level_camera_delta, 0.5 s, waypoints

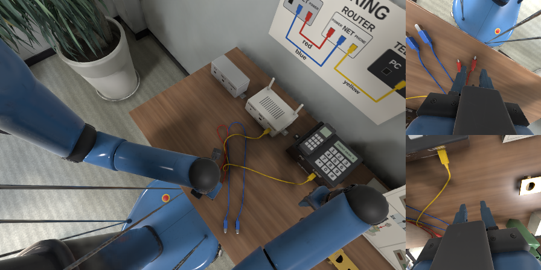R 320 651 25, 0 100 0, 60 0 -80, 33. L 3 695 91, 0 100 -1, -82 0 58, 33. Base. Camera 754, 0 93 38, 100 0 0

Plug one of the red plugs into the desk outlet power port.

R500500500500500500500 L499540501500501500500 B500500500
